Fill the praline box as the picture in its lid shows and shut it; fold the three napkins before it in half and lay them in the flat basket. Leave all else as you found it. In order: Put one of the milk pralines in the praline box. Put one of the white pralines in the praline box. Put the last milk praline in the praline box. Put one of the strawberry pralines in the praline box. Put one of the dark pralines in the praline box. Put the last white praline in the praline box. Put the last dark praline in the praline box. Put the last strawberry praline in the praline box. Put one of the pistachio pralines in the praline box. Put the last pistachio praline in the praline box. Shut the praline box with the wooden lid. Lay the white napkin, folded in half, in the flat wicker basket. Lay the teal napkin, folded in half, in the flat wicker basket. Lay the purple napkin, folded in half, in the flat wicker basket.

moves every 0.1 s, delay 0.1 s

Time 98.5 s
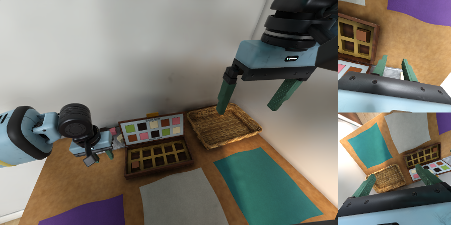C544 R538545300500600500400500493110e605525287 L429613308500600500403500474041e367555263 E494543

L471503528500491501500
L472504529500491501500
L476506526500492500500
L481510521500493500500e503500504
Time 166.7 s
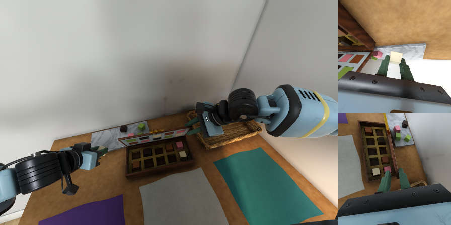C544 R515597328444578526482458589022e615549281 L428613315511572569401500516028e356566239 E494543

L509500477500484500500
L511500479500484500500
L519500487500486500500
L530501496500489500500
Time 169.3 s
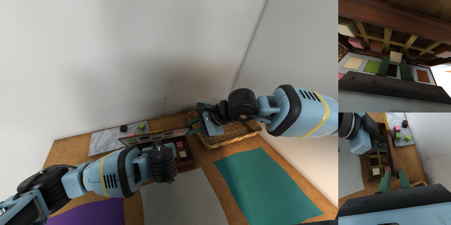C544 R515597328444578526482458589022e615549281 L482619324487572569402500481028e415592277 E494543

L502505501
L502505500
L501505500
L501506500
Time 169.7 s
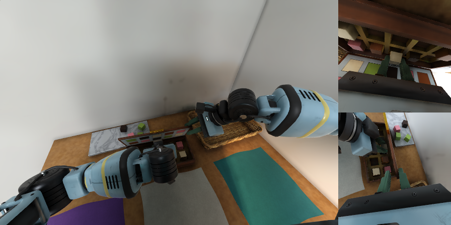C544 R515597328444578526482458589022e615549281 L483621324487571569402500481028e416593276 E494543

L502506500
L502505500
L501504500
L500504500
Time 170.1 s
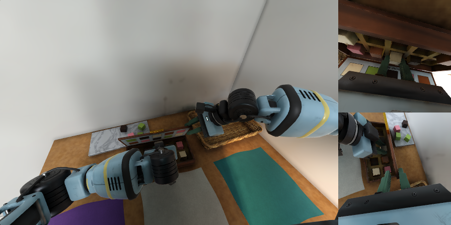C544 R515597328444578526482458589022e615549281 L484623324487572569402500481028e416594276 E494543

L499504500
L499503500
L500503500
L500503500
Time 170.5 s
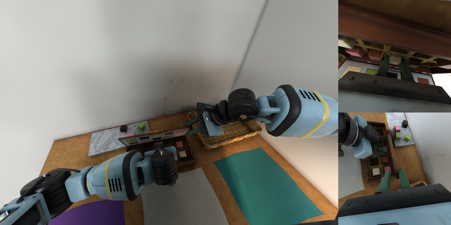C544 R515597328444578526482458589022e615549281 L483625324487571569402500481028e416595275 E494543

L500500500
hold
hold
hold
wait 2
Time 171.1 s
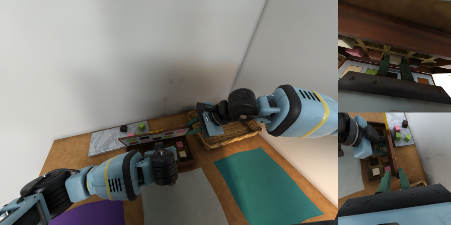C544 R515597328444578526482458589022e615549281 L483625324487572569402500481028e416595275 E494543

L500499500
hold
hold
L500499500500500500508
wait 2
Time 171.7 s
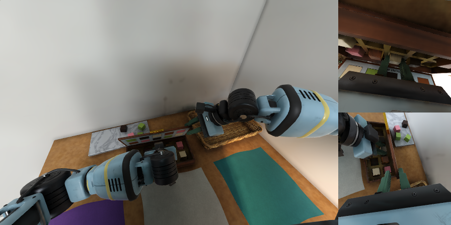C544 R515597328444578526482458589022e615549281 L483624324487572569402500481035e416595275 E494543

hold
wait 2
L501498499
L501494498
L501488496
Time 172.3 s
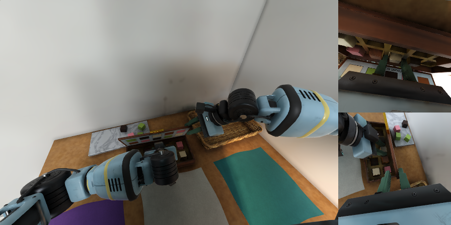C544 R515597328444578526482458589022e615549281 L484624324487572569402500481036e416595276 E494543

L501484493
L500481486
L496481479499500500500
L485487478498500500500e486498498
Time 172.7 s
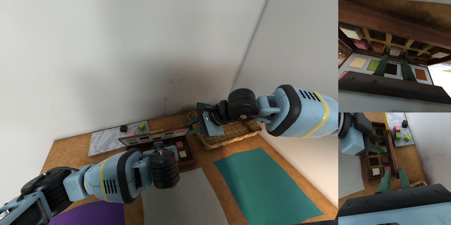C544 R515597328444578526482458589022e615549281 L483615317487572568402500481036e416594276 E494543

L473493482496501500500e473497494
L464497486495501499500e464498488
L460500487495501499500e459497483
L459501488495502499500e458495481
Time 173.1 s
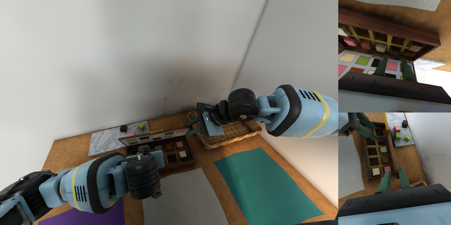C544 R515597328444578526482458589022e615549281 L468613310489576564402500483036e401593272 E494543

L459500488494502499500e458493479
L458500488494501499500e458490476
L459500489494501499500e458486474
L460501492493503499500e460482473
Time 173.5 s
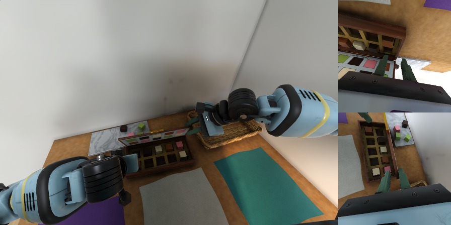C544 R515596328444578526482458589022e615549281 L450613305492582557401500485036e382588262 E494543

L461500495491504499503
L462500498488506499500
L464501502486507499500
L472501513488505499500
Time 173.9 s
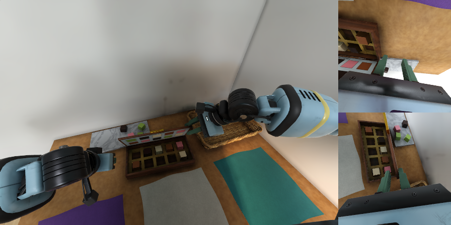C544 R515596328444578526482458589022e615549281 L433613305497590542400499494039e367578251 E494543

L480501524490503499500
L487501533492501499500
L492501538494500499500
L494502540495500500500e514497524
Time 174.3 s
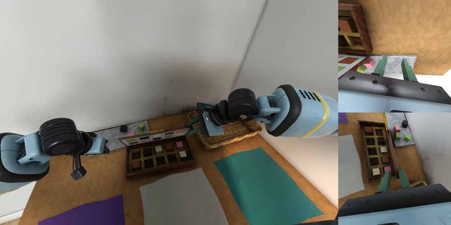C544 R515596328444578526482458589022e615549281 L427614319499595531400500496039e369576255 E494543

L494502540495500500500
L494501541495500500500
L495501540495500500500
L500502538496500500500
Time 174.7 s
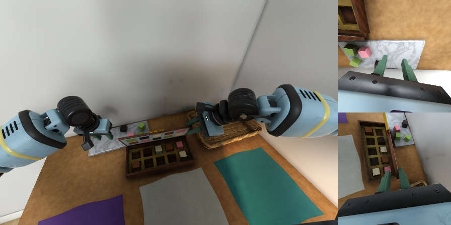C544 R515596328444578526482458589022e615548281 L425614335499597524400500496039e374574264 E494543

L508503535497500500500
L519505531
L526507528
L523512519
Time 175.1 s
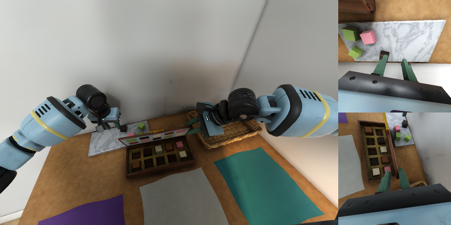C544 R515596328444578526482458589022e615548281 L432616351499598520400500496039e390573277 E494543

L516515511
L508516505
L504514502
L501510500
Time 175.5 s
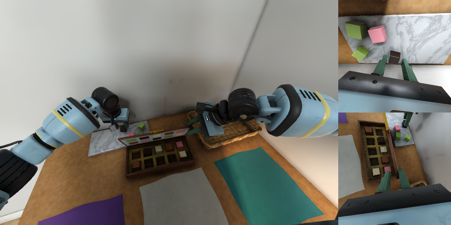C544 R515596328444578526482458589022e615548281 L437623354499598520400500496039e396576279 E494543

L500507500
hold
hold
hold
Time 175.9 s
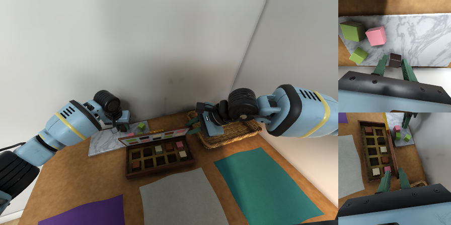C544 R515596328444578526482458589022e615548281 L437624354499598521400500496039e396577279 E494543

L500500500500500500497
L500500500500500500496
hold
L500500500500500500497
hold
